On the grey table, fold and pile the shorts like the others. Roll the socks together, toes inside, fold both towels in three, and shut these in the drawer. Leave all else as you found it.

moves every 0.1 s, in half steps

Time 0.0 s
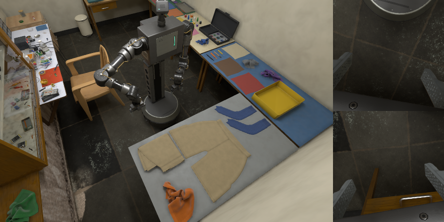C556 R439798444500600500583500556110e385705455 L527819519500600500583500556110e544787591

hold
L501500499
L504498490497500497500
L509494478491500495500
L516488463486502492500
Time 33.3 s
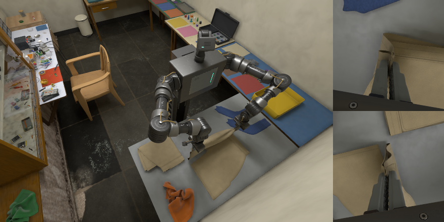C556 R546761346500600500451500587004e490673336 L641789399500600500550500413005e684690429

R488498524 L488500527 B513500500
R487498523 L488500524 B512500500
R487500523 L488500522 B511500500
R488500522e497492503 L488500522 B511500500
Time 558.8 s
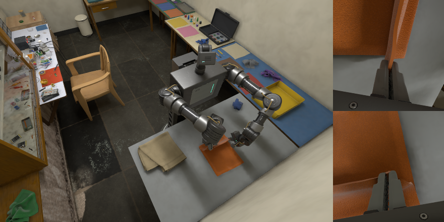C556 R586802360518591462410500457004e563696344 L629804384480588543462453580003e665703399

R506544476491500497500 L509538481519502506500e451562473
R505546480493502499500e498558496 L508536486517500508500e448558473
R504544481494502500500e487564488 L507532487516500507500
R502546483494500500500 L507534487516500507500
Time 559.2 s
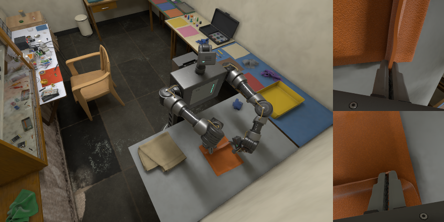C556 R588809356520588458410500457004e563706343 L631810381475582552465443574003e655714394

R500540486496500499500 L505530491513502504500
R498530490497500500500 L504520493509502503500
L503510500504500501500
R497508500
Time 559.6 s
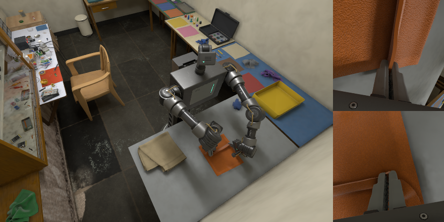C556 R589816354521587455410500457004e562713343 L631815378473577558467436570003e645720390

L503502503
hold
hold
hold
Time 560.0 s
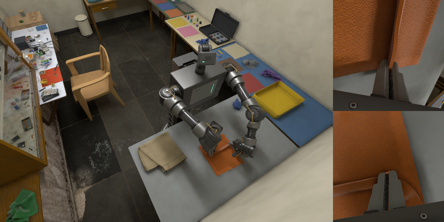C556 R589816354521587455410500457004e562713343 L631815378472577558467436569003e645720390

R496502499500502503536 L503502503500502500515
hold
hold
L499500501
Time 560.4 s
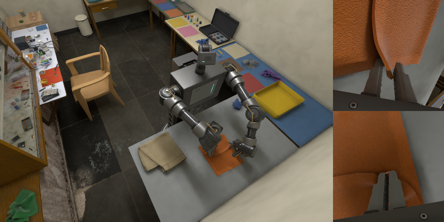C556 R589817354520587455410499457004e562713343 L632816379473577558468436570018e645720390

R499502501500500500500
hold
hold
hold
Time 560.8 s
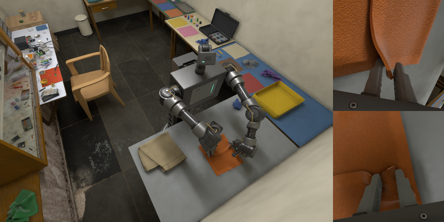C556 R589817354520587455410499457030e562713343 L631816379473577558468436570018e645720390

R500500500
hold
R496500499
R490500496
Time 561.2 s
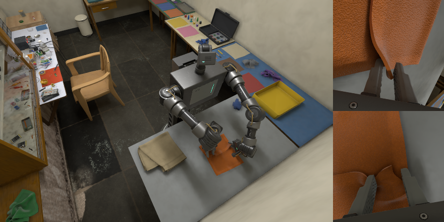C556 R588817354520587455410499457040e562713343 L632816379473577558468436570018e645720390

R489500495
R493500496
hold
hold
hold
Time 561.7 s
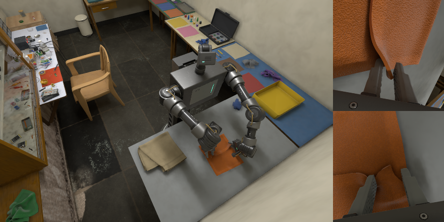C556 R587817353520587455410499457040e560713342 L631816379473577558468436570018e645720390

R497486500 L504492493494498497500
R496472499 L508484483489498495500
R494458497 L515472473480498489500
R494452497 L515468467474496487500
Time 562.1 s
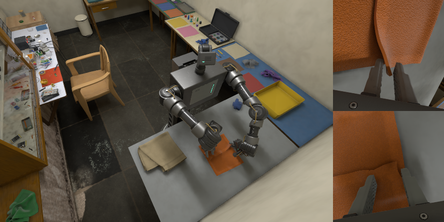C556 R586812353520587455410499457040e560709341 L633813376476582552465442574018e650716391

R496452493504500501500 L513464466475488485500
R501458487507500504500 L512466467480480484500
R505464480510500504500 L510466469483474484500
R512466473510500504500 L508468471484472485500
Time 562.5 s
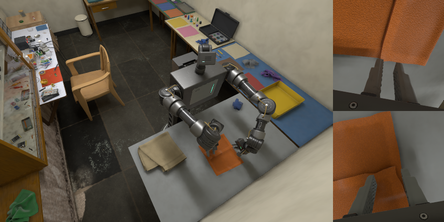C556 R586803350519589459410499457040e555700338 L636806369480591537450459576018e660708396

R515468467510500504500 L509468473485472483500
R517472464510500504500e463466481 L509472476485474483500
R520476461509500503500 L509476476484474482500
R519482463509500503500 L508482477485472483500
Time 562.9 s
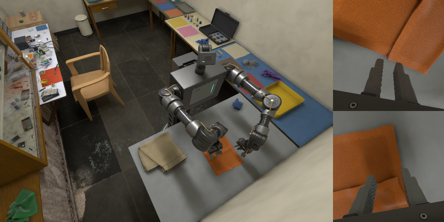C556 R590798343516592465410499457040e547694334 L638800364486596523432474568018e666703399

R516488466510500504500 L509488476487472485500
R515494470510500504500 L509492476488472486500
R512498473511500505500 L508498477493470490500
R512500476511500505500 L508500477498466493500
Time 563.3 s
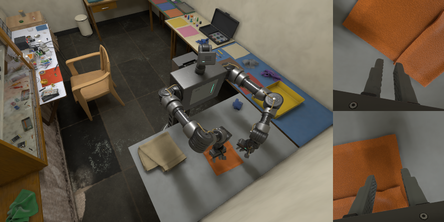C556 R593796337513595471410500457040e543693331 L639798359492599513417486555018e667702400

R511502474513500507500 L508500477500464494500
R511502474513500507500 L506500476500464494500
R509502476514500505500 L508500477500466494500
R511500477514500505500 L506500479501466496500
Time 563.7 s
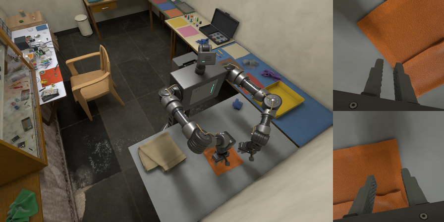C556 R595796332509598480410499457040e541694330 L641798354492599512406489532018e665704399

R511500477513500507500 L506500479501464496500
R511500477513500507500 L506500479501464496500
R509502478511500505500 L508500477501466493500
R509502478513500504500 L508500477501466493500
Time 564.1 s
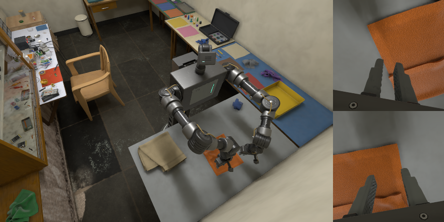C556 R597797327504599489410499457040e542695331 L643798350493599511401492508018e662706397

R509504478514500505500 L506500476500466494500e480500489
R509504478513500507500 L506500476501466496500e477500487
R509504481513500507500 L508500477501464496500e476500488
R509502481513500507500 L508498477500464494500e478508491
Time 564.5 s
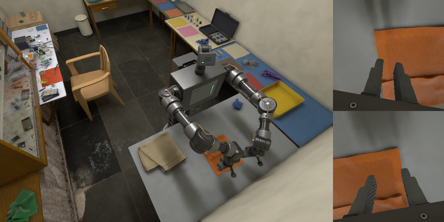C556 R599797323500600499410500457040e546698332 L644799345494599510401495484018e657706394

R508504480513500507500 L509498476500464494500e476510488
R508506483511500505500 L506502479501466496500
R507504484510500504500 L506500481501472496500
R505502489509500503500 L504500487501480496500
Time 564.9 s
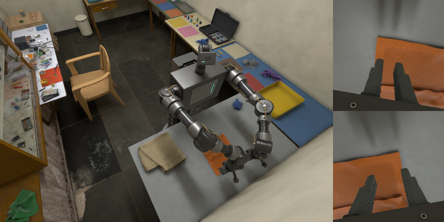C556 R601798319496600508410500457040e552701335 L646799341495599510408499461018e652708392

L501498493500490497500
L500500497
hold
R500500500
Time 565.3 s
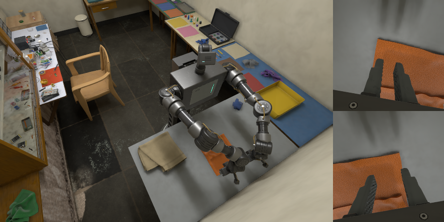C556 R601798319495599510410500457040e553701336 L646798340495599509410500457018e651709391

hold
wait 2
R499508504 L500508503500500500522
R497520506 L500518503
R497534509 L500532503
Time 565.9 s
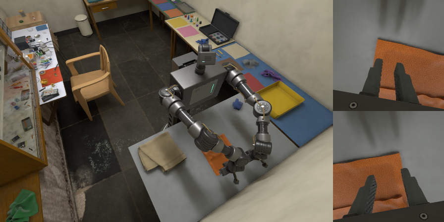C556 R601800319495599509410500457040e553703336 L646800340495599509410500457028e651710391

R497542509 L499542501
R497546509 L501548501
R497548506 L501548501
R499548504 L500546500
